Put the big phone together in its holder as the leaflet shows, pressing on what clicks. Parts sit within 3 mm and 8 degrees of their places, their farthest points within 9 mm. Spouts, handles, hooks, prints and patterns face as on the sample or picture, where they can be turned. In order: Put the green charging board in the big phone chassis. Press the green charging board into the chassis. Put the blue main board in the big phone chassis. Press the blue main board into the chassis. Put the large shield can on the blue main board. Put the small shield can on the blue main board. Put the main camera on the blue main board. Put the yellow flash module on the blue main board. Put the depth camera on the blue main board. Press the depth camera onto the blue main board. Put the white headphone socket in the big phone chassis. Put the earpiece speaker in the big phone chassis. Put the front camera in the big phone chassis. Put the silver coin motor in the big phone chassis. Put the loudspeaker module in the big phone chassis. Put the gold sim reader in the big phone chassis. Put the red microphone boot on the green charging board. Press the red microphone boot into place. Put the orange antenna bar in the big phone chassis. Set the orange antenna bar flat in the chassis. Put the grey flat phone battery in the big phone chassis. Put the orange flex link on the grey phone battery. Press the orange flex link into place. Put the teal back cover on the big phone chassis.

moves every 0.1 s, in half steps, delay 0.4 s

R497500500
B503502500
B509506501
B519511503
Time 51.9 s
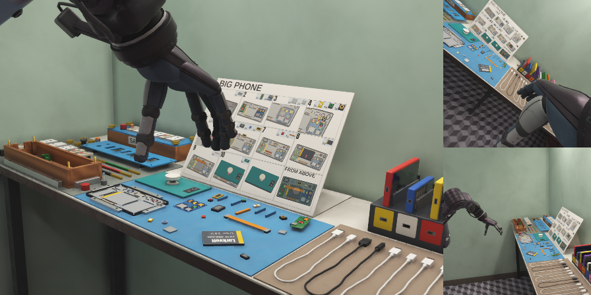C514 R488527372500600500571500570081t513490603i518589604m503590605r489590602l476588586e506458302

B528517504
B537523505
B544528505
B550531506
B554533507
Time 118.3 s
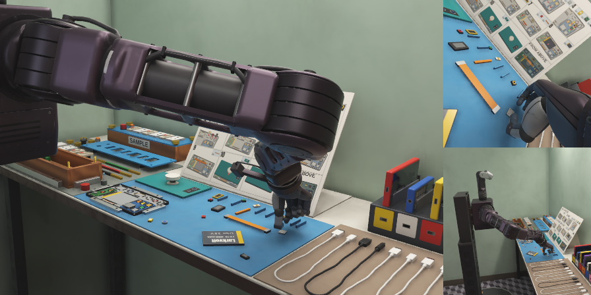C514 R534589461500600500549500587009t514524591i514555592m505537562r491534555l482533550e522518379

hold
R497504500500502500500
R497508500
R498512499
R500512500
R499510502
R497508500
R497506500
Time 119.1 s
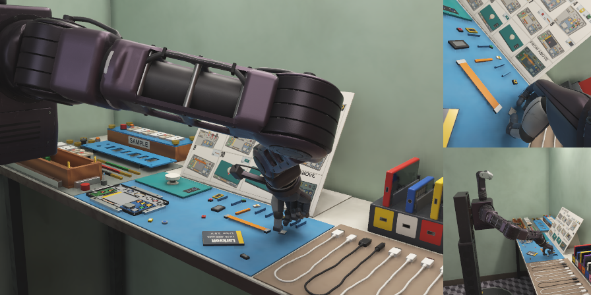C514 R534590461499600500550500587009t514524591i514555592m505537562r491534555l482533550e522519379

hold
hold
hold
Rt500505500i501495500
hold
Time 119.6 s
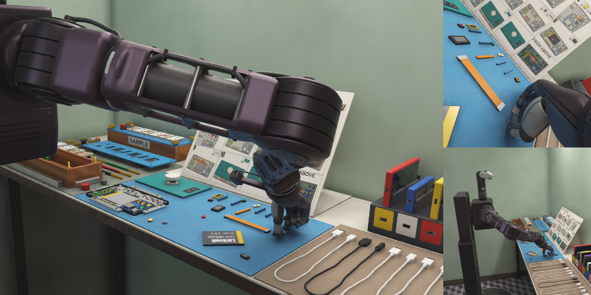C514 R534593461499600500550500587009t514524591i514555592m505537562r491534555l482533550e522520380

Ri501495500
Ri500495500
Rt500499499i500498499
Rt501502498i501496497m500500498r500500498l500500498
Rm500500497l501500498
Rt501505498i501496498r500500498
Ri500496499m500500497r500500498l501500498
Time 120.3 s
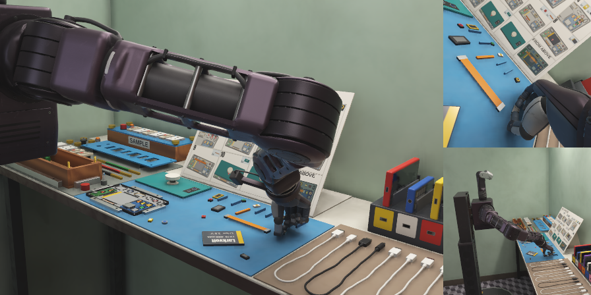C514 R534593461499600500550500587003t514528591i515550592m505537562r491534555l482533550e522520380

Rr500500498
Rt500505498m500500497r500500498l500500498
R500494500e502492501
R500480500m500500497r500500498l500500498e501488496
R482470506501502498500e501488496
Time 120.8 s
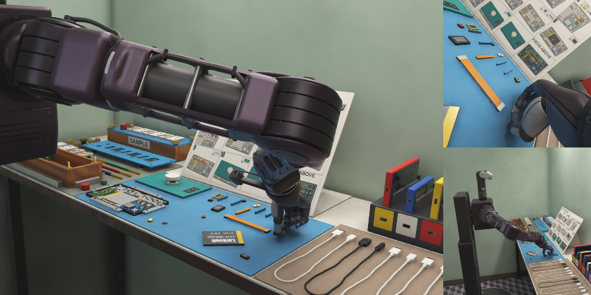C514 R534593461499600500550500587004t515527590i516549591m505537559r491534553l483533548e522520380

R450468513500506497500
R423476524498506499500m500501499r500501498l500501499
R408488530500506500500
R399498531500508500500
R399500531500508500500e503526559
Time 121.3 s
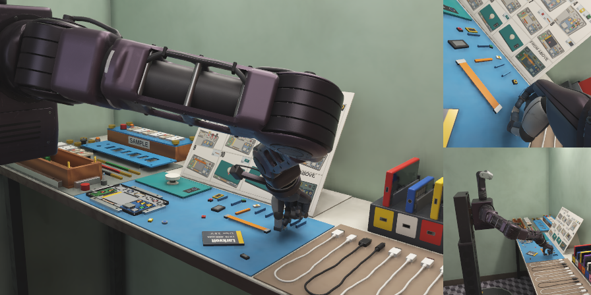C514 R533589461500600500551500586004t514527590i515549592m506537555r492534550l482533545e522518379

R399500531500508500500
R399500531500508500500
R396500531499508502500e491526589
R395498533500506503500e491478624
R394498534500506500500e484412671
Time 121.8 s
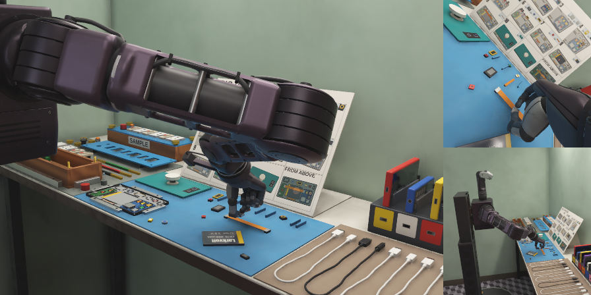C514 R510586468501600500556500583004t514527590i515549592m506538554r492535548l482534544e523523389

R399498531498508499500e452380696
R406498529498508499500e420386685
R407500527500508500500e395418655
R412502526500508500500e395450621
R423504522499506502500e409472585
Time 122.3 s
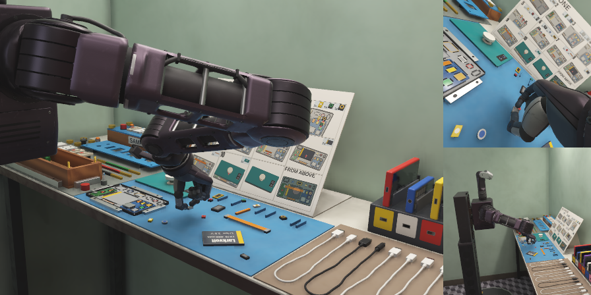C514 R483586477499600501561500579004t514527590i515549592m506538554r492535548l482534544e520520420

R440508516499504502500e430488556
R463514511e458502532
R481516505500502500500
R493510502
R497504500
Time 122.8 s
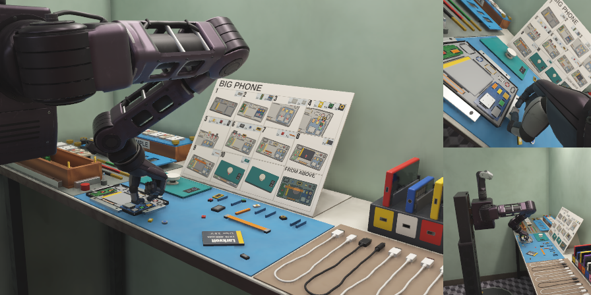C514 R460587484500600500567500575004t514527590i515549592m505538554r492535548l482534544e497502457

R498502499
R498502499
hold
hold
hold
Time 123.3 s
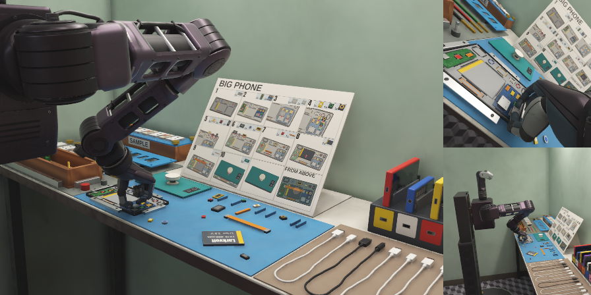C514 R455590486500600500568500573004t514527590i515549592m506538554r492535548l482534544e491503461

R500502500
R501504498500498500500
R501504498
R498506499
hold
R497504500
hold
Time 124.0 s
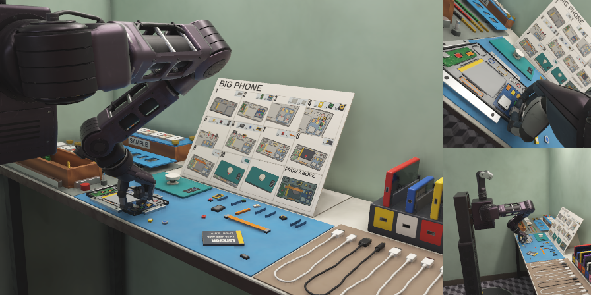C514 R456590485500600500567500574004t514527590i515549592m505538554r492535548l482534544e491504461

hold
R500506500t501506498i501494497m500500501r500501500l500501500
R500510500t501511496i502489494
R500516500t502516492i503484490
R500524500t502517492m500500499r500500499
